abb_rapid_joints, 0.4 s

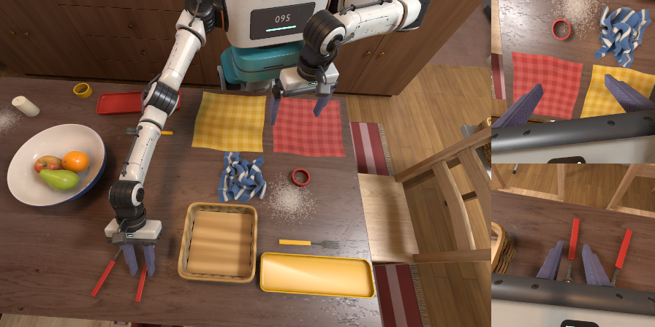R joints 67 35 -28 31 41 -55 -2, 735 -563 21, 62 -18 -77, -28 -96 0, 39. L joints 113 4 -89 75 112 -98 73, 439 -36 209, 0 0 -100, 0 -100 0, 128. Torso joints 232. Base. Camera 806 -286 754, -41 12 -90, 24 97 2
T_ROB_R: MoveAbsJ [66.8,35.5,-28.4,30.5,40.9,-54.6,-1.8], vmax, fine, tool0;
T_ROB_R: g_MoveTo 39.0;
T_ROB_L: MoveAbsJ [112.9,3.8,-88.9,75.3,111.6,-98.1,73.3], vmax, fine, tool0;
T_ROB_L: g_MoveTo 128.0;
Set_torso [232.3];
Set_base [0.0,0.0,0.0];

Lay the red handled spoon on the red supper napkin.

T_ROB_R: MoveAbsJ [66.7,35.3,-28.4,30.1,40.8,-54.1,-2.0], vmax, fine, tool0;
T_ROB_R: g_MoveTo 32.0;
